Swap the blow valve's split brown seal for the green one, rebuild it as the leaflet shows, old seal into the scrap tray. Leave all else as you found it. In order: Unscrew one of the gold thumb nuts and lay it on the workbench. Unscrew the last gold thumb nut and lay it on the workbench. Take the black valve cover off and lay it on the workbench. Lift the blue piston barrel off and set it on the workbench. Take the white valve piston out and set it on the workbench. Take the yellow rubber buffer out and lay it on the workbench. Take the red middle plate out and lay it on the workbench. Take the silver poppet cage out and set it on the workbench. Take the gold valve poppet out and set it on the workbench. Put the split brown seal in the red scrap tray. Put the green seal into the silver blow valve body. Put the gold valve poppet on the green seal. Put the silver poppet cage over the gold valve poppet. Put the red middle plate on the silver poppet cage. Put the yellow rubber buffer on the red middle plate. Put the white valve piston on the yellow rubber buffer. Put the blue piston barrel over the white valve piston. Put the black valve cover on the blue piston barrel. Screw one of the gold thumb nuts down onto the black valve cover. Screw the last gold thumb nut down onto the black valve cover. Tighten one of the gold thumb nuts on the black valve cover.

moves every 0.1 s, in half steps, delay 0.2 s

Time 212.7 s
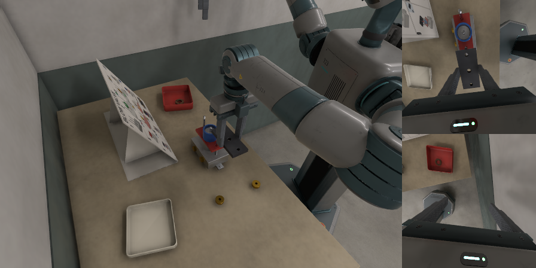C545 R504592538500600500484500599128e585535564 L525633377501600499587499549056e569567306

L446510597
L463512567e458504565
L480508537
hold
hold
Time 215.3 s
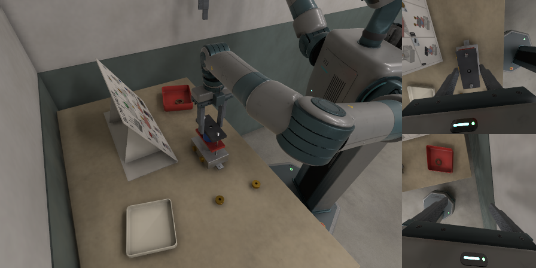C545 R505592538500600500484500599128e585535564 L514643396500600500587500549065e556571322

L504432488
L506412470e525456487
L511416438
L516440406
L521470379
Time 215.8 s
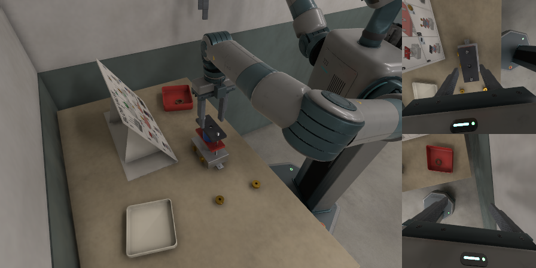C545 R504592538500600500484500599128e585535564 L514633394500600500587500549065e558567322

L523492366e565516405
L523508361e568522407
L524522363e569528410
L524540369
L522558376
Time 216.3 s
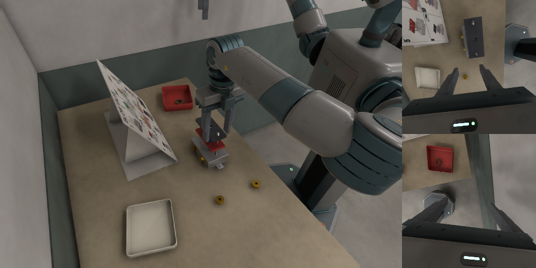C545 R505592537500600500484500599128e585535564 L518629369500600500587500549065e572567302

L520578388
L516596405
L513612427e533564456
L511622449e520560469
L507616467
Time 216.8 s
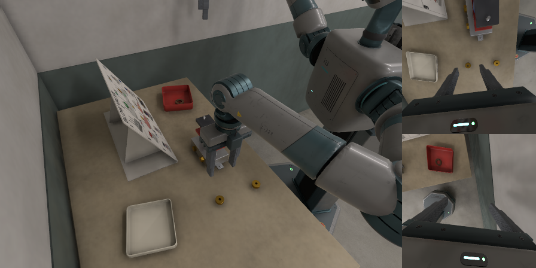C545 R505592537500600500484500599128e585535564 L521642349500600500587500549065e582576290

L506600481
L504572492
L503542497
hold
hold
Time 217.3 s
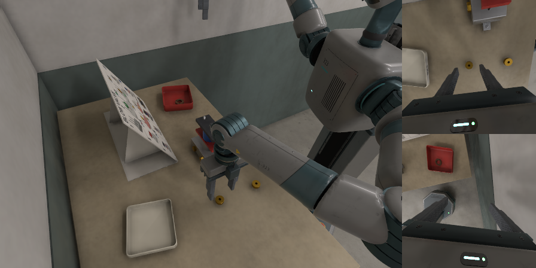C545 R505592537500600500484500599128e585535564 L522662344500600500587500549065e584587286

hold
hold
L504524499500500500478
L504548499
L504564499
L502562499
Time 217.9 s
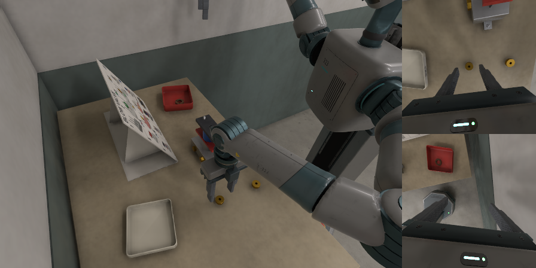C545 R505592537500600500484500599128e585535564 L522665344500600500587500549047e584588286

L502542499
hold
hold
hold
L502500499
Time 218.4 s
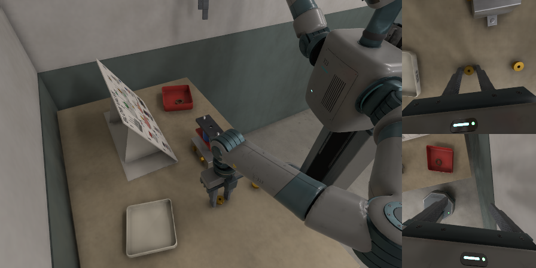C545 R505592537500600500484500599128e585535564 L523674343500600500587500549043e584593285

hold
hold
hold
L502498499500500500479
hold
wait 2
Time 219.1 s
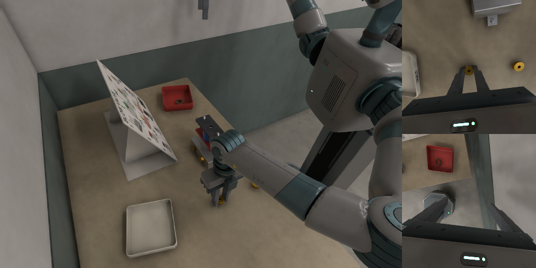C545 R505592537500600500484500599128e585535564 L522674343500600500587500549027e584593285

L502482499500500500493e497490503
L502454499500500500504e503472501
L503418501
L503386501
L501366508500494500500
L499356515500484500500e497432516
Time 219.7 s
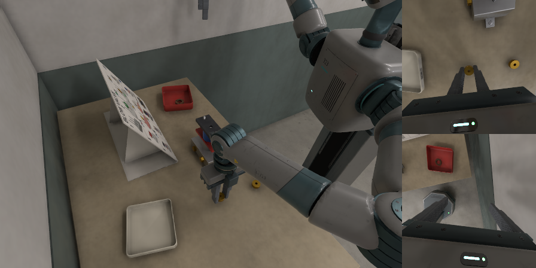C545 R505592537500600500484500599128e585535564 L522667343500600500587500549027e584590285

L495360532500464500500e485426529
L492366552500440500500e473422542
L486388578500412500500e460414560
L482418596500388500500e448418573
L480448612500374500500e440426584
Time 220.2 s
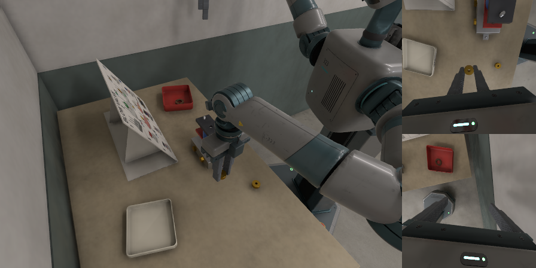C545 R505592537500600500484500599128e585535564 L521639350500600500571500571027e582574291

L475472618502364499500e436440588
L476486620502362499500e438448591
L474494620503360501500e439454595
L477496622501358502500e443454600
L476498624501356502500e446454607
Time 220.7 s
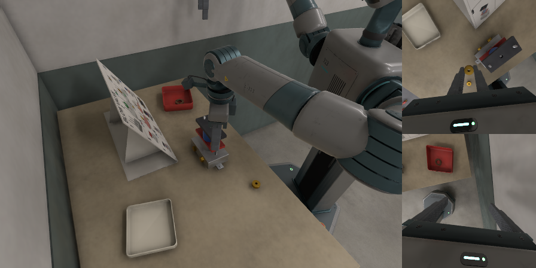C545 R504592538500600500484500599128e585535564 L516632370501600499499501600027e573563304

L476498624501356502500e451456614
L476498624501356502500e457456619
L477500617501362502500e461462615
L481508599501382502500e469472599
L485512576503410501500e475484577
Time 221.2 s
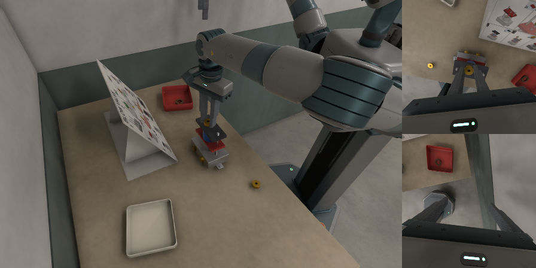C545 R504592538500600500484500599128e585535564 L511633397501600499412501548027e561551330

L493512543503444501500
hold
L500500506
hold
hold
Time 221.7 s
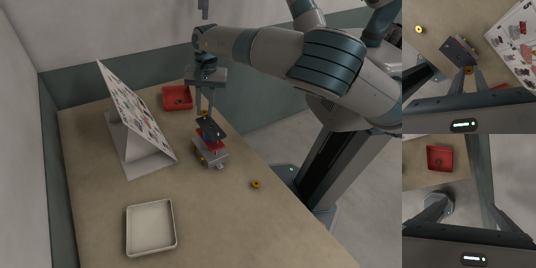C545 R505592538500600500484500599128e585535564 L508634407500600500400500510027e558549339

hold
L503504497
L502512495
L504518492
L502520495
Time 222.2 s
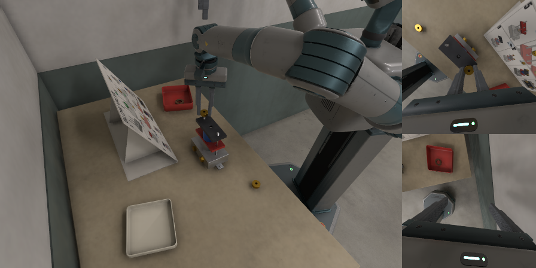C545 R505592538500600500484500599128e585535564 L508635407500600500400500509027e558549340

L503514497
hold
hold
hold
L501506497500550500500
L501506497500598500500e485534488
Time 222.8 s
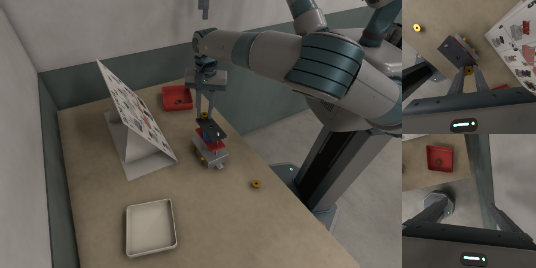C545 R505592538500600500484500599128e585535564 L508637407500600500400500509027e557550339

L501506497500640500500
L501506497500656500500
L501506497500662500500e481552484
L501506497500664500500
L501504497500664500500e485546488
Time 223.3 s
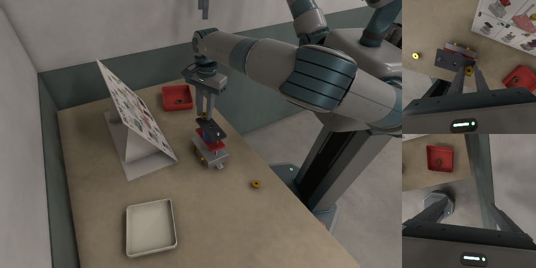C545 R505592538500600500484500599128e585535564 L508637407500600500430500572027e555557336

L502504499500664500500
L502504499500664500500e486542492
L502504499500664500500
L502504499500666500500
L502504499500664500500e487540494
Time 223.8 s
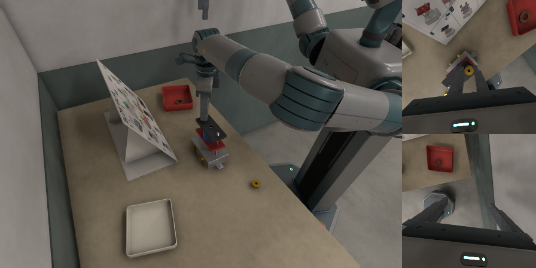C545 R505592538500600500484500599128e585535564 L508637407500600500521500598027e553564334

L502504499500664500500
L502504499500660500500
L502504499500658500500e490534497
L502504499500658500500
L502504499500658500500
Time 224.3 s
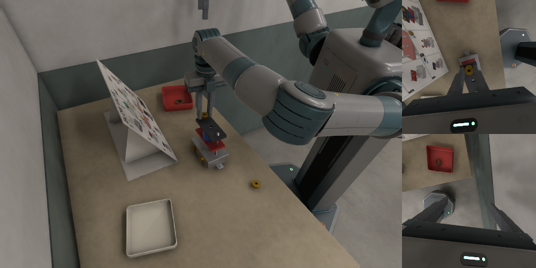C545 R505592538500600500484500599128e585535564 L508637407500600500599500516027e550572333

L502504499500658500500e493530498
L502504499500658500500
L502502499500658500500
L502502499500658500500e494526500
L502502499500656500500
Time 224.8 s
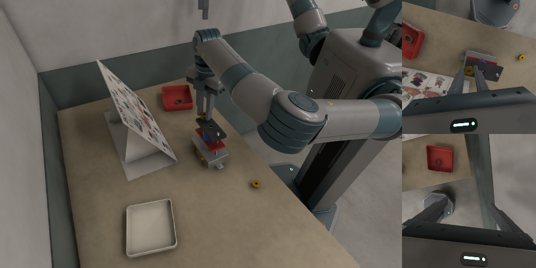C545 R505592538500600500484500599128e585535564 L508637407500600500563500422027e549577332

L502502499500656500500
L502502499500656500500e492528503
L502502499500636500500
L503502501500594500500
hold
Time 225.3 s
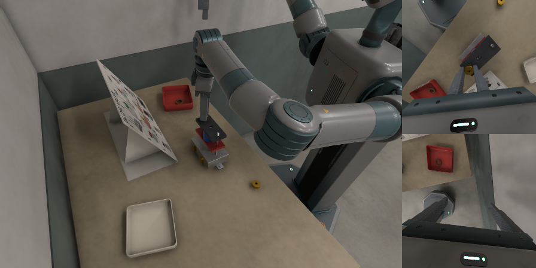C545 R505592538500600500484500599128e585535564 L508637407500600500464500407027e548581332

hold
hold
hold
hold
L502498499500500500500
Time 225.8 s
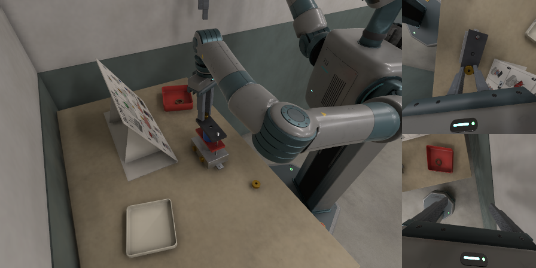C545 R505592538500600500484500599128e585535564 L508637407500600500438500422027e548582332

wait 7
L502498499500500500515
L502500499500500500511
hold
hold
L504500499500494500500
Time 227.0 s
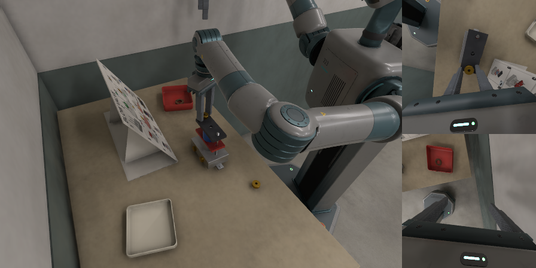C545 R505592538500600500484500599128e585535564 L508637407500600500438500422038e548583332

L504500499500456500500
L504500499500410500500
L502500499500374500500e503486501
L502498499501356502500
L501498497501350502500
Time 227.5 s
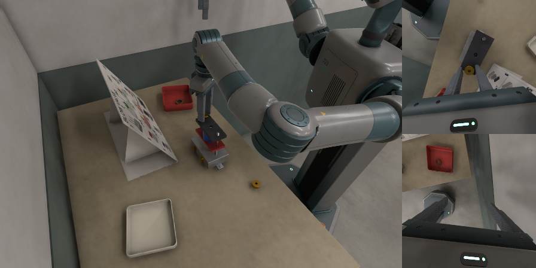C545 R505592538500600500484500599128e585535564 L508638407500600500470500405038e548582332

L504498499500348500500e504480500
L503500497500348500500
L502498499500348500500e505476502
L502498499500348500500
L504498499500348500500e505478502
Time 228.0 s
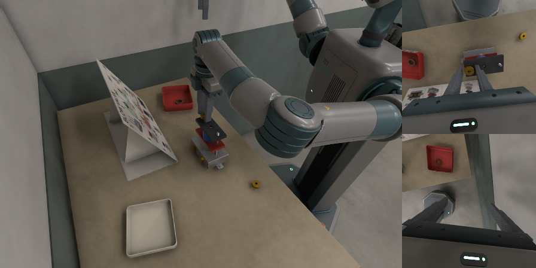C545 R505592538500600500484500599128e585535564 L508638407500600500565500424038e549577332

L504498499501348502500
L503498497501348502500e507474502
L503498497501348502500
L501498497502348499500e507470506
L502498499502348499500
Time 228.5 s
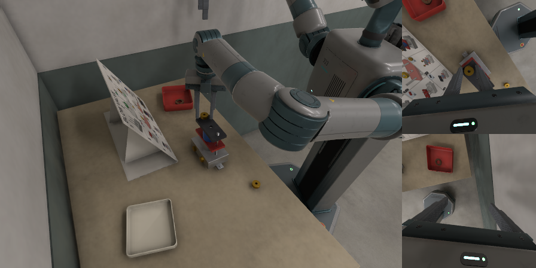C545 R505592538500600500484500599128e585535564 L508638407500600500600501506038e550574332

L502498499502348499500
L504498499500348500500e508468510
L504498499500348500500
L503498497500348500500
L503498497500346500500e509466512
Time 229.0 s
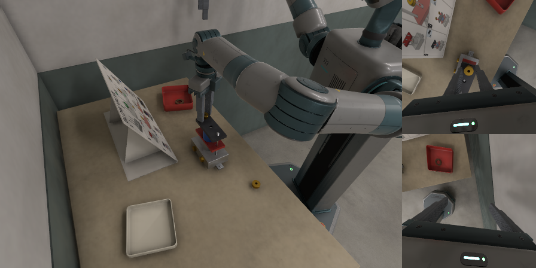C545 R505592538500600500484500599128e585535564 L508638407500600500547500588038e551568333

L501498497503346501500
L502498499503348501500
L502498499501348502500e512462515
L504498499500356500500
L502496499500394500500
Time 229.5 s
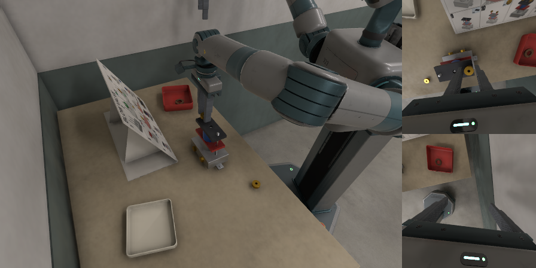C545 R505592538500600500484500599128e585535564 L508638407500600500440500580038e554559335

L502498499502438499500
hold
L503498497
hold
hold
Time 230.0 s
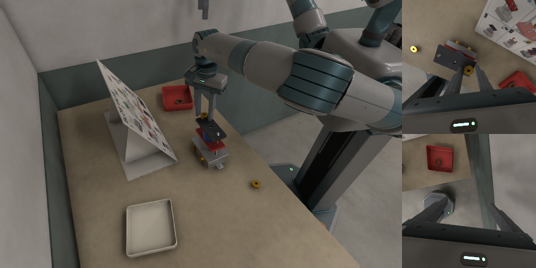C545 R505592538500600500484500599128e585535564 L508638407500600500410500544038e555556337

L504498499500500500484
hold
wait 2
L502498499500506500492
L502498499500544500500e494512500
L502500499500588500500
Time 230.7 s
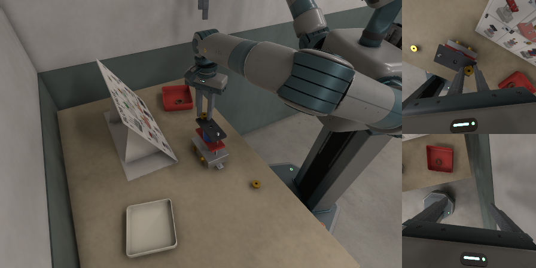C545 R505592538500600500484500599128e585535564 L508638407500600500410500544028e555556337

L502500499500624500500
L502500499500642500500e486540490
L502500499500648500500
L502500499501652502500
L502500499501652502500e487538494
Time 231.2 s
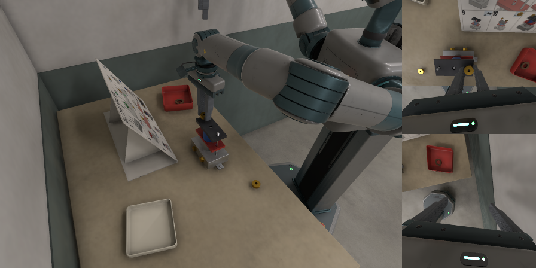C545 R505592538500600500484500599128e585535564 L509638407500600500455500589028e553561335

L502500499500652500500
L502500499500650500500
L502500499500650500500e489534498
L503500501501652502500
L503500501501652502500
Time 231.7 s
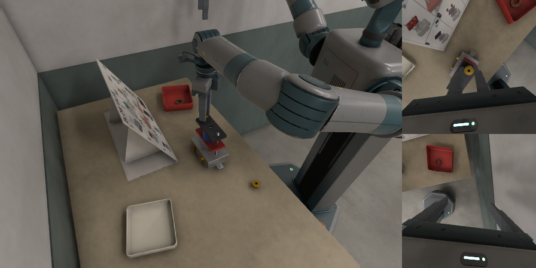C545 R505592538500600500484500599128e585535564 L509638407500600500552500585028e551568333

L503500501500652500500e491530499
L503500501500652500500
L503500501500652500500
L503500501500652500500e492530501
L503500501500652500500
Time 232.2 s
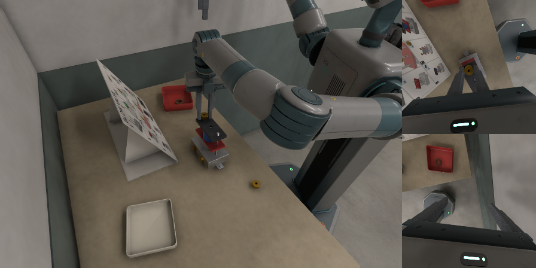C545 R505592538500600500484500599128e585535564 L508638407500600500600500500028e550574332

L503500501500652500500
L503500501500652500500e492524503
L503500501500650500500
L503500501500650500500
L503500501500652500500
